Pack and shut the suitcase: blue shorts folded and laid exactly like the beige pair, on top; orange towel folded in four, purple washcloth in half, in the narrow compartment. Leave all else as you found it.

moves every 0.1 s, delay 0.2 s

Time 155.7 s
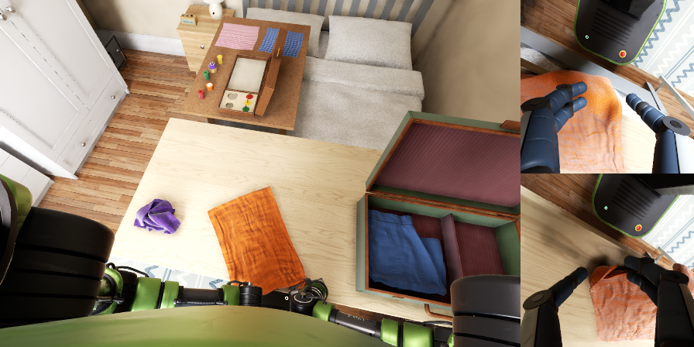C562 R537751264489598518409498458053t500463645i512532647m488535646e595647225 L478751258511598515402513485055t500536645i512464646m488464647e414653256 E508562

hold
hold
hold
hold
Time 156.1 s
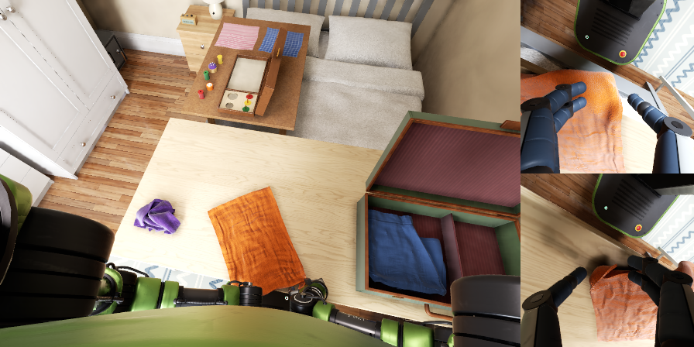C562 R537751264489598518409498458055t500463646i512535647m488536647e595647225 L478751258511598515402513485056t500537646i512464646m488464647e414653256 E508562

hold
hold
hold
R500497499 L500497500
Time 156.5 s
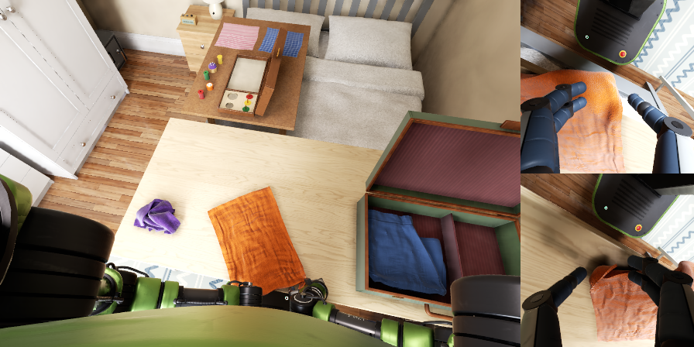C562 R537751264489598518409498458055t500463646i512535647m488536647e595647225 L478751258511598515402513485056t500537646i512464646m488464647e414653256 E508562

R500494499 L500495500
R500490500 L500491500
R499487500 L499488500
R499484500 L499483500
